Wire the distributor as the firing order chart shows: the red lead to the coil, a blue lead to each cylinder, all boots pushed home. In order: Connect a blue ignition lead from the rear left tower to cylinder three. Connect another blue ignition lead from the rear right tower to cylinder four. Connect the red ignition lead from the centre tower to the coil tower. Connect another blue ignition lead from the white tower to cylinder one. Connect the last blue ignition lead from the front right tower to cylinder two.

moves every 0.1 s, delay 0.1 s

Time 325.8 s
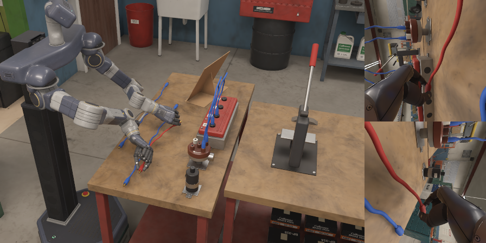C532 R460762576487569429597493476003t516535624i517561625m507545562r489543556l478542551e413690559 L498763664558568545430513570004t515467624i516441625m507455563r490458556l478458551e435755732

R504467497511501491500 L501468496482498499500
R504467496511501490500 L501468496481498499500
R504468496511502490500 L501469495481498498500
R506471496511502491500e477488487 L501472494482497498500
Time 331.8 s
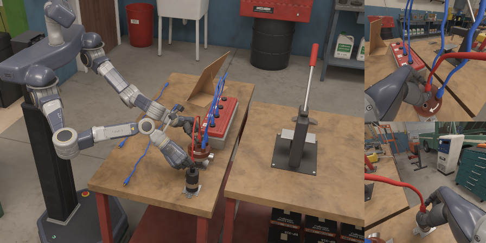C532 R512748560556577531546502411003t516534624i516560625m507545562r489543556l478542551e395714547 L521750607554577466446501416004t516467624i516441625m507455563r490458556l478458551e441731667

R500508502t502529488i505472487 L500508501t502471487i505529486
R500509502t501529487i500472486 L500510501t502471487i504529486r499499500
R501510500t502529487 L501511501i503530485l501500500
R501513501t505529487e501501501 L501513502
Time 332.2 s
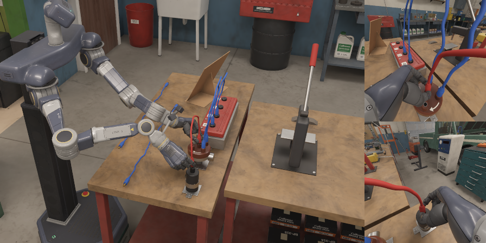C532 R512749561557576531546502411002t515535624i518560625m507545563r489543556l478542551e395716547 L521751606554577466446501416003t515466623i517441626m507455563r490457556l478458551e441731667

R500515501e500503501 L500515502
R500517501e501506502 L500517501
R500517501 L501519501
R500515502 L501516501
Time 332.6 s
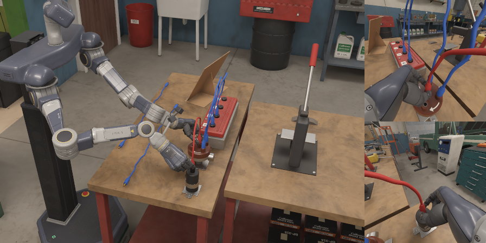C532 R512751560557576530546501411002t518535624i517560625m507545563r489543556l478542551e395716548 L521753607555576466446501416003t517466623i516441625m507455563r490457556l478458551e441732667

hold
hold
R500509501501500503500t500525489i503475489 L501510501t501476490i505527488
R500504501t500522491i503478491 L501505501t501478492i505524490
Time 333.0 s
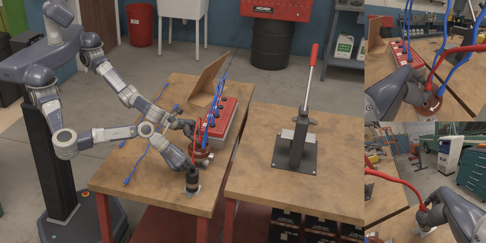C532 R512751560557576531546501411002t518535624i517560625m507545563r489543556l478542551e395716548 L521753607555576466446502416003t517466623i516441625m507455563r490457556l478458551e441732667

R500499501t500521492i502480492 L501500501t501480493i504522491
R501494502t499520493i497482493 L500496501t501481494i504521492
R501492503t498519493 L499495501t502482494i504520492
Rt502518494i500483494 Lt502482494i503519493
